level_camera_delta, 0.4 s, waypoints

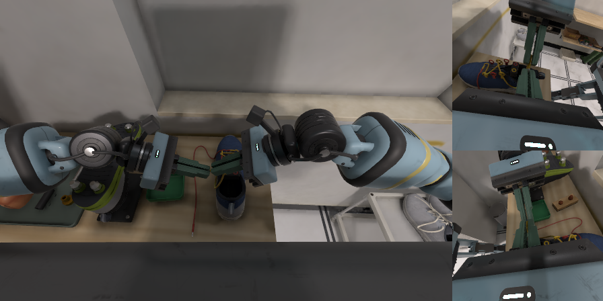R -18 351 207, -84 54 1, 1 0 100, 4. L -51 366 208, 89 46 0, 0 0 -100, 3. Base. Head 0 54. Camera 1350, 0 81 59, 100 0 0

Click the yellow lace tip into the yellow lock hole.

R500500500500500500496 L500500500499500500511 B500500500
